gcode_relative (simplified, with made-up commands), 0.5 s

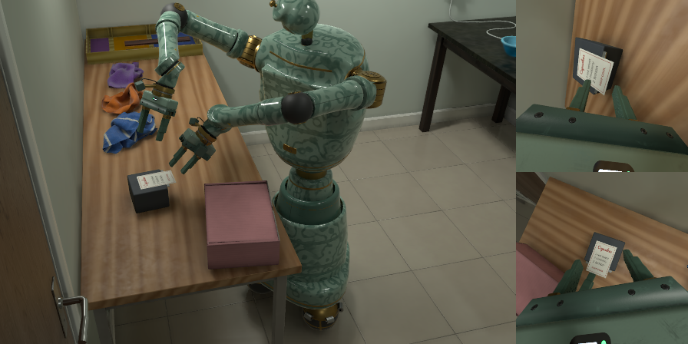R 611 -210 237, 50 2 -86, 4 -100 0, 74. L 559 -151 112, 62 -34 -71, -62 35 -71, 40. Base. Camera 1533 983 1083, -64 -53 -56, -64 77 1

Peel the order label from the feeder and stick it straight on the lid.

T2 G91 G1 X24.7 Y-17.5 Z-24.7 A0.3 B-0.3 C0.0 S40.2
